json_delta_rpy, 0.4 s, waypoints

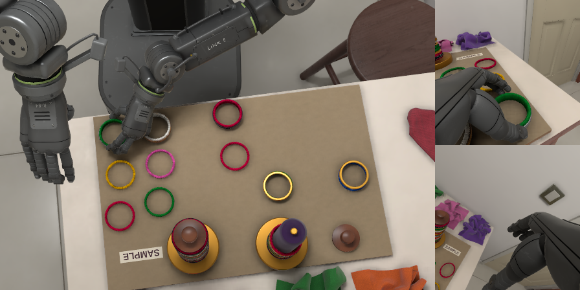R 563 -81 468, 0 0 -100, 100 0 0, 81, tips 13 -10 103, 18 89 104, 3 90 105, -11 90 102, -24 88 86. L 421 -85 28, 6 -63 -77, -100 -2 -6, 59, tips 13 -5 105, 20 -76 106, 5 -78 106, -8 -34 55, -18 -33 50. Camera 802 122 1370, -25 1 -97, 2 100 1

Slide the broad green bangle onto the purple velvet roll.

{"right": {"position": {"x": 0.1, "y": 0.0, "z": -0.1}, "rotation": {"roll": 0.0, "pitch": -0.1, "yaw": 0.0}}, "left": {"position": {"x": -0.1, "y": -0.2, "z": 0.4}, "grip": 0.54, "thumb": {"thumb_x": -0.1, "thumb_y": -9.4, "thumb_z": -0.2}, "index": {"index_x": 0.1, "index_y": 0.5, "index_z": -0.2}, "middle": {"middle_x": 0.0, "middle_y": 2.2, "middle_z": 0.1}, "ring": {"ring_x": 0.0, "ring_y": 0.0, "ring_z": -3.0}, "little": {"little_x": 0.0, "little_y": 0.0, "little_z": -2.0}}}
